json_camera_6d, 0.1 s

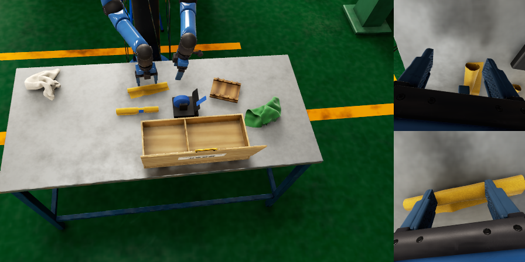R -258 -256 1729, -8 48 88, 97 -16 17, 78. L -100 -312 1738, -28 48 83, 11 88 -47, 80. Base. Camera 2312, 8 -48 -88
{"right": {"position": [-0.258, -0.256, 1.729], "rotation": [-0.225, -0.864, 0.451, 0.971, -0.163, 0.172], "gripper": 0.078}, "left": {"position": [-0.100, -0.312, 1.738], "rotation": [0.955, 0.042, 0.294, 0.105, 0.878, -0.466], "gripper": 0.080}, "base": [0.000, 0.000, 0.000]}

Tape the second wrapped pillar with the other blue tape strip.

{"right": {"position": [-0.258, -0.252, 1.735], "rotation": [-0.225, -0.864, 0.450, 0.972, -0.163, 0.172], "gripper": 0.078}, "left": {"position": [-0.100, -0.313, 1.737], "rotation": [0.955, 0.042, 0.294, 0.105, 0.878, -0.466], "gripper": 0.080}, "base": [0.000, 0.000, 0.000]}
